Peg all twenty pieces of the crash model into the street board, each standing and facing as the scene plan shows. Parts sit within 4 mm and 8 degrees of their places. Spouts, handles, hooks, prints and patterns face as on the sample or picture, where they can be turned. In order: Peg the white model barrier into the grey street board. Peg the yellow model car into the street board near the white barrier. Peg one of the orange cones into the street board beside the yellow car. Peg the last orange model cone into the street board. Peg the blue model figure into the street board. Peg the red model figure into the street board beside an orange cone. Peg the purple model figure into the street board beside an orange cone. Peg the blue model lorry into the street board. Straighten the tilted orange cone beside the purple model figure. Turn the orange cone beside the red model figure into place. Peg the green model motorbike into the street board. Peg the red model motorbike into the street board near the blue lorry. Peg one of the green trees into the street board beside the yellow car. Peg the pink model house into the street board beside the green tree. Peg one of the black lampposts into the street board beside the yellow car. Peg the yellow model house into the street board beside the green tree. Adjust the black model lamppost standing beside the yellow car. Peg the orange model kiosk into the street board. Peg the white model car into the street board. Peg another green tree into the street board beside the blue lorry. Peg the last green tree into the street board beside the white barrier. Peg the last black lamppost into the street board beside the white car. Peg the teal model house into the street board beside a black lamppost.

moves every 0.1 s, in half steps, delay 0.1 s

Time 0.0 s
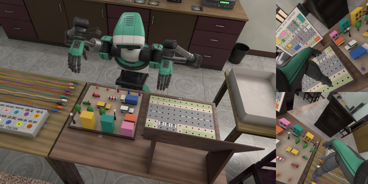C547 R425666455500600500482500402096t515488623i521606624m504606625r487607622l472604602e389672532 L539687451500600501519499598096t515512623i521394624m504394625r487393622l472396602e602689509

hold
R500494502 L500494502
R500482506e502490500 L500482504e496496494
R502466508498500500500e504476502 L502466506498500500500e494486492
R502452508e506462504 L502454506e494474494
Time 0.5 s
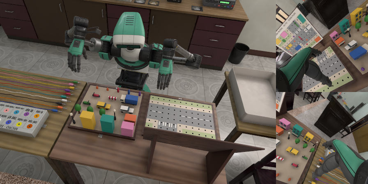C547 R425664456500600500482500402096t515488623i521606624m504606625r487607622l472604602e389671532 L539685451500600501519499598096t515512623i521394624m504394625r487393622l472396602e602689509

R502446506e510454506 L502446506498500500500e492464496
R500444504e512450506 L500446504e490460496
R500450502e510450508 L500450502e492460500
R500456500498500500500e506452512 L500456500500500500500e494458504
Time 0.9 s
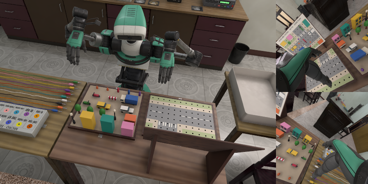C547 R425652457500600499482499402096t515488623i521606624m504606625r487607622l472604602e391662533 L539673452500600499519501598096t515512623i521394624m504394625r487393622l472396602e600682507

R500460500e506456512 L500460500e496460506
R500466500e506462508 L500466500e496466506
R500466498e506462506 L500466500e496468504
R500464498e506458508 L500464498e496464506
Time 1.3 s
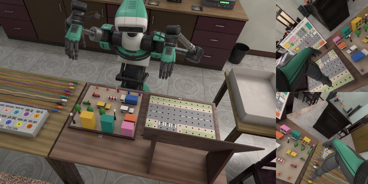C547 R425645457500600498482498402096t515488623i521606624m504606625r487607622l472604602e393653535 L539666452500600499519501598096t515512623i521394624m504394625r487393622l472396602e599674508

R500460500e508454510 L500460500e496460506
R500464502e506458508 L500464502e496464506
R500464500e506458508 L500462500e496464506
R500462498500500500500e508456508 L500462498e494462506
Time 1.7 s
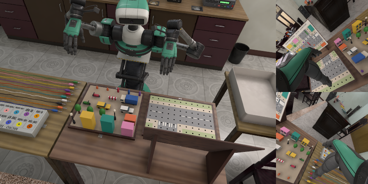C547 R425636457500600498482498402096t515488623i521606624m504606625r487607622l472604602e394644537 L539658452500600499519501598096t515512623i521394624m504394625r487393622l472396602e598667509

R498462498e510456508 L500462498e492464504
R500466498e508460506 L500466498e494468504
R500464498e508460506 L500464498502500500500e492466502
R500464498502500500500e510458506 L498462498e490466502
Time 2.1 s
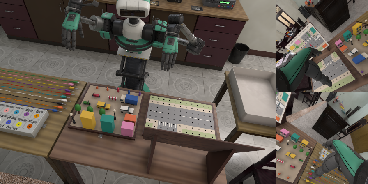C547 R425629457500600499482499402096t515488623i521606624m504606625r487607622l472604602e396635539 L539650451500600500519500598096t515512623i521394624m504394625r487393622l472396602e597659510

R498464498e510458506 L498464498e488470500
R498472496e506462506 L500470498e492474502
R500482496e500470506 L500482498e494482502
R500494496 L498494496e494498498
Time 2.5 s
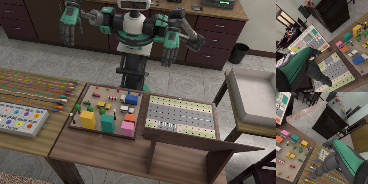C547 R425622456500600500482499402096t515488623i521606624m504606625r487607622l472604602e398627540 L539643451500600500519500598096t515512623i521394624m504394625r487393622l472396602e595653511

Le492506494
R498502498 L500502498502500500500
R500496500500500500500
hold
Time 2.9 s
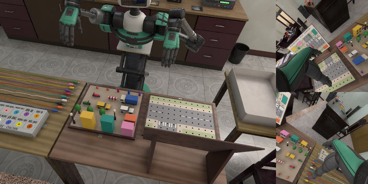C547 R425623455500600500482500402096t515488623i521606624m504606625r487607622l472604602e397625540 L539644450500600501519499598096t515512623i521394624m504394625r487393622l472396602e594653510

hold
R502496502500500498500
R508500498498500492500
R518502494496500484500
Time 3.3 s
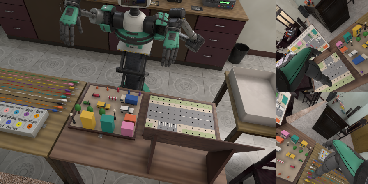C547 R425622456501600500482500402096t515488623i521606624m504606625r487607622l472604602e398625540 L539643451500600501519499598096t515512623i521394624m504394625r487393622l472396602e593653510

R528504492494500476500
R538502492494500466500e486510508
R546500495493500456500e482508508
R556494497495502444500e478516512
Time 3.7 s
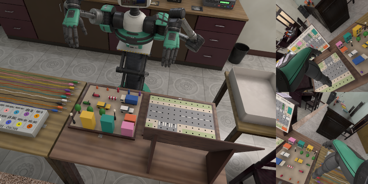C547 R432623454520598496482500402096t515488623i521606624m504606625r487607622l472604602e396627540 L539643451500600501519499598096t515512623i521394624m504394625r487393622l472396602e593653510

R564490501497502434500e476522508
R568478505501504424500e472524514
R568466513507506412500e470526514
R566452521515508402500e468528520
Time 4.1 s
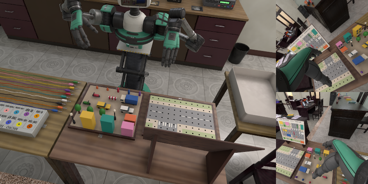C547 R447620454563578494481508402096t515488623i521606624m504606625r487607622l472604602e391631542 L539643451500600501519499598096t515512623i521394624m504394625r487393622l472396602e593653510

R556438525525508394500e468532522
R538422526535508386500e468532524
R516410528545508379500e466534528
R492408526555506375500e466534532
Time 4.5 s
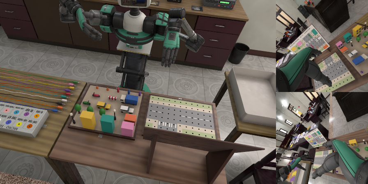C547 R459604459599514498493538408096t515488623i521606624m504606625r487607622l472604602e385637546 L539643451500600501519499598096t515512623i521394624m504394625r487393622l472396602e593653510

R464408520564504369500e466534536
R436418509574500367500e468536538
R412436497582496363500e470536538
R392464485586492363500e472536540
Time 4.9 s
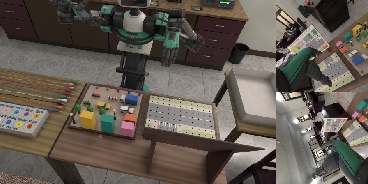C547 R449583461572434481540563434096t515488623i521606624m504606625r487607622l472604602e378644554 L539643451500600501519499598096t515512623i521394624m504394625r487393622l472396602e593653510

R380494477590490361500e471532548
R376528471590488361500
R380564469590488361500
R390594473590490365500
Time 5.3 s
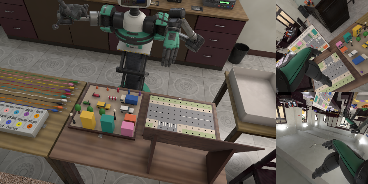C547 R422584454497425433592524470096t515488623i521606624m504606625r487607622l472604602e372650563 L539643451500600501519499598096t515512623i521394624m504394625r487393622l472396602e593653510

R404622483588494367500
R420642495584500371500
R434660509581506375500
R444668525579516383500
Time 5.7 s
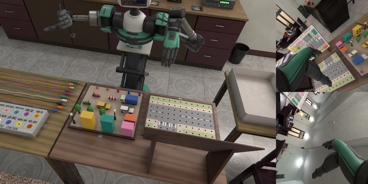C547 R402614450461500408582455465096t515488623i521606624m504606625r487607622l472604602e369656573 L539643451500600501519499598096t515512623i521394624m504394625r487393622l472396602e593653510

R447674543579524391500
R447672561575534403500
R443664577571540417500
R441650587567544431500
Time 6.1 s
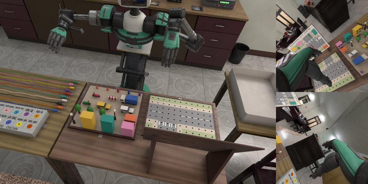C547 R391652461474571435528441424096t515488623i521606624m504606625r487607622l472604602e367658584 L539643451500600501519499598096t515512623i521394624m504394625r487393622l472396602e593653510

R439632593563544447500
R439612595556542461500
R443590591548540471500
R451570583540534478500
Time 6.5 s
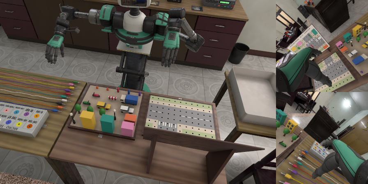C547 R381677480490595472489471405096t515488623i521606624m504606625r487607622l472604602e367658597 L539643451500600501519499598096t515512623i521394624m504394625r487393622l472396602e593653510

R461552570532526484500
R473536554524520490500
R484522536516514494500
R492510518
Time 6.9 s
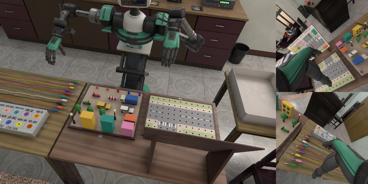C547 R373689497500600498466498406096t515488623i521606624m504606625r487607622l472604602e369656604 L539643451500600501519499598096t515512623i521394624m504394625r487393622l472396602e593653510

hold
hold
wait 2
Li501500500r500508501l500501501
Li502500500m501500500r500538496l502520507
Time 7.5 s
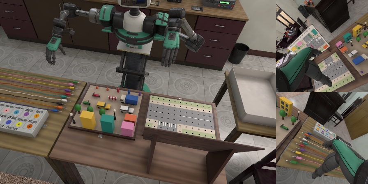C547 R372690498500600500464500407096t515488623i521606624m504606625r487607622l472604602e369656605 L539643451500600501519499598096t515512623i521394624m504394625r487393622l472396602e593653510

Lm502500500r502563471l505552499
Li502500500r502555450l507563472
Lr502529450l505543453
Lr501506474l502516460
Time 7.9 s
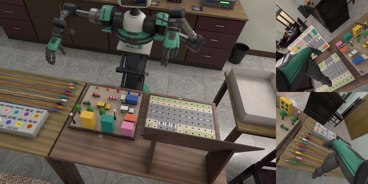C547 R372690498500600500465500407096t515488623i521606624m504606625r487607622l472604602e369656605 L539643451500600501519499598096t515512623i523394624m506394625r489454596l476446602e593653510

Ll500501483
Lr501500498l501500497
L494502502t500495501i500509501m500506500r500500496l501499497
L484504502t500489501i500514501m500511500e496494498
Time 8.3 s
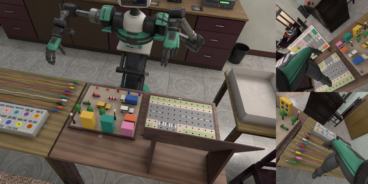C547 R372690498500600500465500406096t515488623i521606624m504606625r487607622l472604602e369656605 L539643451500600501519499598096t515512623i524395624m506394625r490460569l479462563e593653510

L468516502t500489501i500514500m500512500e498490500
L454530503t500487500i500511500m500512500l500500499e500498500
L442552505500498500500t500488500i500512500m500512500
L430566505t500487500i500513500m500512500
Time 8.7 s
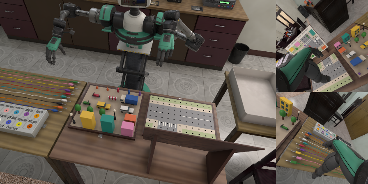C547 R372690498500600500465500406096t515488623i521606624m504606625r487607622l472604602e369656605 L532648451500600501519499598073t515498624i524412625m506408625r490460566l479461560e593652510

L422574505t500487500i500512500m500512500
L422578505t500488500i500512500m500512500
L424578507t500490500i500512500m500512500
L424578507498498500500t500491500i500505500m500512500
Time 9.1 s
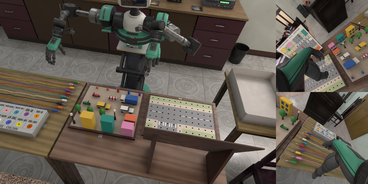C547 R372690498500600500465500407096t515488623i521606624m504606625r487607622l472604602e369656605 L516663453500600501518499598042t515483624i524428625m506423625r490460566l479461560e589657506

L424578505t500491500i500505500m500505500
L424580505t500497500m500505500
L424578505t500497500
L424578507t500498499i500502499e456524483
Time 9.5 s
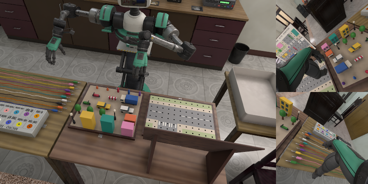C547 R372690498500600500465500407096t515488623i521606624m504606625r487607622l472604602e369656605 L501680454500600501518499598027t515475624i524434625m506432625r490460566l479461560e581664502

L424578505500498502500t501490498i499505499m500505498r500499498l500500498
L424578505t500499500i500501500m500501500r500499500l500500499
L424582507t500495499i500502500m500503499r500500499
L426580505t499503501i500497501m501498501r500500501l501500501
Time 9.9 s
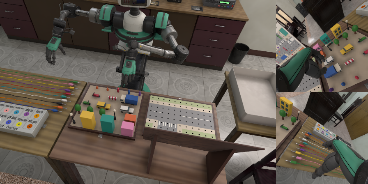C547 R372690498500600500465500407096t515488623i521606624m504606625r487607622l472604602e369656605 L485696455500600501517499599018t516470624i523437625m506436625r490460565l478461559e571669499

L428582505r500500501
L432584505498498500500
L440582505m500499500
L452574505
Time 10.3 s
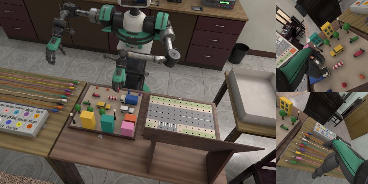C547 R372690498500600500465500407096t515488623i521606624m504606625r487607622l472604602e369656605 L470713457500600500516499599022t515472624i523435626m507434625r490460566l479461560e559677497

L468562504
L482550502
L492536500
L498522500
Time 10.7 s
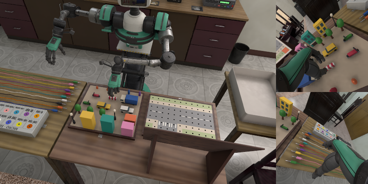C547 R372690498500600500465500406096t515488623i521606624m504606625r487607622l472604602e369656605 L464726457500600500516500599022t515472624i523435626m507434625r490460566l479461560e553683498

L500510500
hold
hold
hold
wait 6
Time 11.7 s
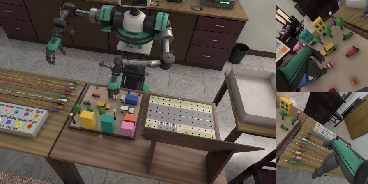C547 R372690498500600500465500407096t515488623i521606624m504606625r487607622l472604602e369656605 L464728457500600500516500599022t515472624i523435626m507434625r490460566l479461560e552684499

L500504500502500500500
L500512502
L498526502
L498534500t500497500i500504500m500502500
L500534500t500495500i500506500m500505500
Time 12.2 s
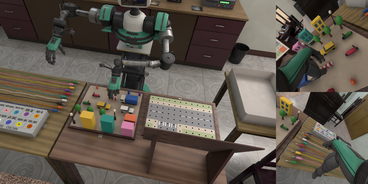C547 R372690498500600500465500406096t515488623i521606624m504606625r487607622l472604602e369656605 L464730457500600501516499599022t515472624i523435626m507434625r490460566l479461560e552685499

L502526500i500506499
L500514500t500496500i500506499m500505500
L500506500t500496500i500506500m500505500
Lt500496500i500504500m500505500
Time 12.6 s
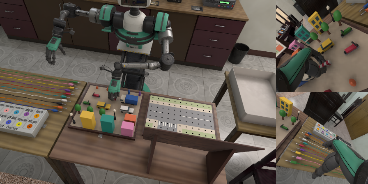C547 R372690498500600500465500406096t515488623i521606624m504606625r487607622l472604602e369656605 L464736457500600501516499599013t515467624i523440625m506439625r490460566l479461560e552688500

Lt500501500i500499500m500505500
Lt500497499i500503499m500501499
Lt501490497i499506498m499503498r500500498l500500498
Lt502483494i499509497m499506496r500500497
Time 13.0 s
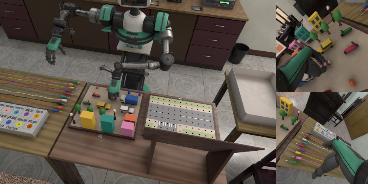C547 R372690498500600500465500406096t515488623i521606624m504606625r487607622l472604602e369656605 L464736457500600501516499599010t515467625i524442626m507443626r490460566l479461560e552688500

Lt502482494i498510497m499507497l501500497
L500498502r500500497
L500494502m500507497r500500497l501499497
L500488500i498510496
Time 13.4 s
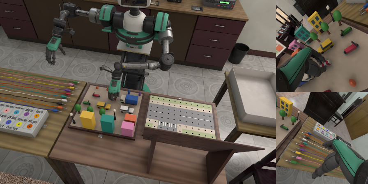C547 R372690498500600500465500406096t515488623i521606624m504606625r487607622l472604602e369656605 L464736457500600501516499599007t515465624i524443626m506442625r490460563l479461557e552688500

L500476500r500500497l500500498
L502464502l500500498
L506450500r500499497l500500498e504476490
L514438498500496500500e508470488
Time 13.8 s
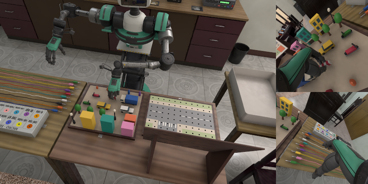C547 R372690498500600500465500406096t515488623i521606624m504606625r487607622l472604602e369656605 L464732457500600501516499599007t515465624i524443626m507442625r490460560l479460554e552686500

L538428492500490500500r500499498l500499498
L564428489500482500500
L588440485500476500500
L600460483500472500500r500499499l500499499
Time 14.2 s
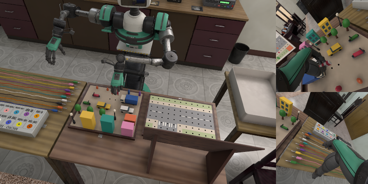C547 R372690498500600500465500406096t515488623i521606624m504606625r487607622l472604602e369656605 L471718456500600501510499600007t515465624i524443626m507442625r490459557l478459552e557681498

L608480479500470498500e570488513
L610492479500470498500e570490517
L610498479500470498500r499499499e570492523
L610502479500470500500e566496527
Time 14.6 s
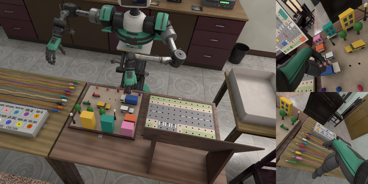C547 R372690498500600500465500406096t515488623i521606624m504606625r487607622l472604602e369656605 L489713452500600500492500600007t515465624i524443626m507442625r490458556l478458551e571678500

L610504479500468500500e564496529
L612506479500468498500e562498531
L610506481500470498500e556494531
L610506479500470500500e554492533
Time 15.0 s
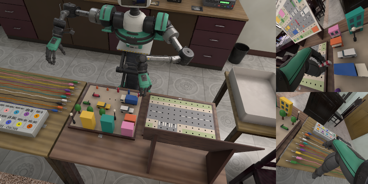C547 R372690498500600500465500407096t515488623i521606624m504606625r487607622l472604602e369656605 L512713448500600500470500596007t515465624i524443626m507442625r490457556l478458551e584678506

L610504479500470500500e550490533
L610506479500470498500e544490533
L610506479500470498500e540490532
L610504481500470500500e536490530
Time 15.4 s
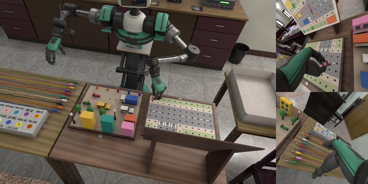C547 R372690498500600500465500406096t515488623i521606624m504606625r487607622l472604602e369656605 L538715443500600500449500586007t515465624i524443626m507442625r490457556l478458551e595676513

L610506481500468500500e532492528
L608506479500468498500e528490526
L608504479498470498500e524488522
L608504479498470498500e522490522
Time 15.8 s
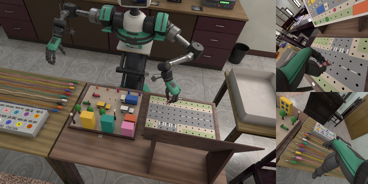C547 R372690498500600500465500406096t515488623i521606624m504606625r487607622l472604602e369656605 L557716440500600500433500574007t515465624i524443626m507442625r490457556l478458551e602674519

L610506481500470500500
L610504479500470500500
L610506481500470498500
L610506481498470498500
